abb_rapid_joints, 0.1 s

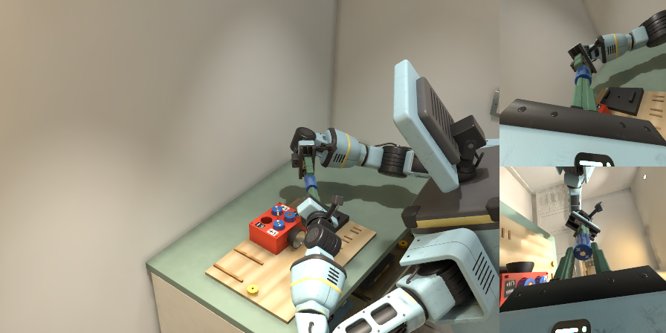R joints 99 11 -51 59 143 -89 18, 524 33 1108, -57 82 0, 0 0 100, 32. L joints 82 61 -53 137 -142 21 -3, 479 96 1110, 58 -82 0, -57 -41 -71, 0. Torso joints 391. Base. Camera -110 1240 2031, 48 -69 -54, -83 -56 -3
T_ROB_R: MoveAbsJ [98.9,10.8,-50.6,58.8,143.5,-89.4,17.7], vmax, fine, tool0;
T_ROB_R: g_MoveTo 31.8;
T_ROB_L: MoveAbsJ [82.4,61.4,-52.5,136.7,-141.6,20.5,-3.5], vmax, fine, tool0;
T_ROB_L: g_MoveTo 0.0;
Set_torso [391.2];
Set_base [0.0,0.0,0.0];

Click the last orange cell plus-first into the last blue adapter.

T_ROB_R: g_MoveTo 21.9;
T_ROB_L: MoveAbsJ [82.7,60.9,-52.6,136.5,-141.5,20.9,-3.6], vmax, fine, tool0;
T_ROB_L: g_MoveTo 40.0;
Set_base [0.0,0.1,0.0];
